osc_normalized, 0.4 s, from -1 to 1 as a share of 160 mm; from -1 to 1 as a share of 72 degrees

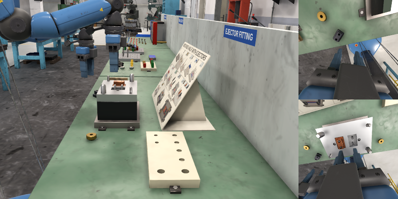R 507 4 194, 0 0 -100, 0 -100 0, 31. L 369 217 122, 0 0 -100, -41 -91 0, 40. Base. Camera 588 -1006 398, 5 95 -31, 100 -4 2

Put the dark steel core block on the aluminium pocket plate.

[-0.320, -0.596, 0.010, 0.000, 0.000, 0.000, 0.33, 0.213, 0.197, -0.307, -0.004, -0.001, -0.277, 0.15, 0.000, 0.000, 0.000]
